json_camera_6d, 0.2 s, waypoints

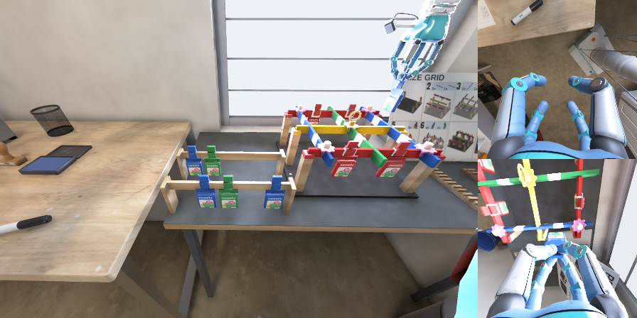R 456 -236 475, 0 80 60, 77 -38 51, 6, tips 0 -10 122, 10 0 123, 0 9 123, -10 0 122. L -393 40 44, 0 79 62, 82 -36 46, 48, tips 0 31 123, 31 0 123, 0 -31 123, -31 0 123. Base. Head -32 38. Camera 1141, 0 -79 -62
{"right": {"position": [0.456, -0.236, 0.475], "rotation": [-0.634, -0.468, 0.616, 0.773, -0.382, 0.506], "gripper": 0.006, "thumb": [0.000, -0.010, 0.122], "index": [0.010, 0.000, 0.123], "middle": [0.000, 0.009, 0.123], "ring": [-0.010, 0.000, 0.122]}, "left": {"position": [-0.393, 0.040, 0.044], "rotation": [-0.579, -0.504, 0.641, 0.815, -0.356, 0.456], "gripper": 0.048, "thumb": [0.000, 0.031, 0.123], "index": [0.031, 0.000, 0.123], "middle": [0.000, -0.031, 0.123], "ring": [-0.031, 0.000, 0.123]}, "base": [0.000, 0.000, 0.000], "head": [-0.557, 0.663]}

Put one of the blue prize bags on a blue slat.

{"right": {"position": [0.473, -0.201, 0.508], "rotation": [-0.680, -0.443, 0.584, 0.733, -0.420, 0.535], "gripper": 0.000, "thumb": [0.000, 0.003, 0.113], "index": [-0.012, 0.001, 0.109], "middle": [0.002, -0.013, 0.108], "ring": [0.009, 0.001, 0.110]}, "left": {"position": [-0.393, 0.040, 0.045], "rotation": [-0.579, -0.503, 0.642, 0.815, -0.356, 0.457], "gripper": 0.048, "thumb": [0.000, 0.031, 0.123], "index": [0.031, 0.000, 0.124], "middle": [0.000, -0.031, 0.123], "ring": [-0.031, 0.000, 0.123]}, "base": [0.000, 0.000, 0.000], "head": [-0.557, 0.663]}
